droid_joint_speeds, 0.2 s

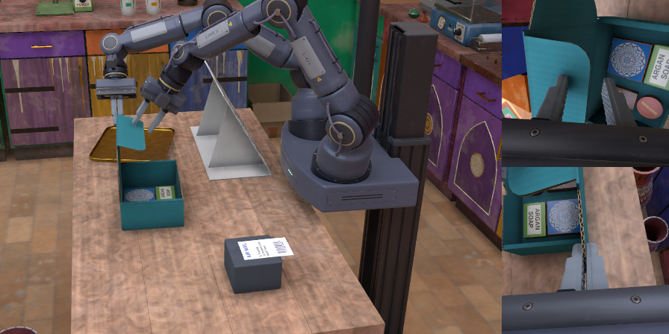R joints -10 61 -29 48 43 80 -105, 648 -103 192, 0 62 -79, 100 0 0, 2. L joints -40 42 -14 91 -43 34 -31, 578 -2 221, 55 0 -84, -84 0 -55, 37. Torso joints 537. Base. Camera 596 1724 923, -16 -89 -44, -99 17 2

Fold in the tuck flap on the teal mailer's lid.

[0.00, 0.00, 0.00, 0.00, 0.00, 0.00, 0.00, 1.00, -0.09, 0.27, -0.26, 0.05, -0.23, -0.39, 0.38, 0.67, 0.000, 0.000, 0.000, 0.00]
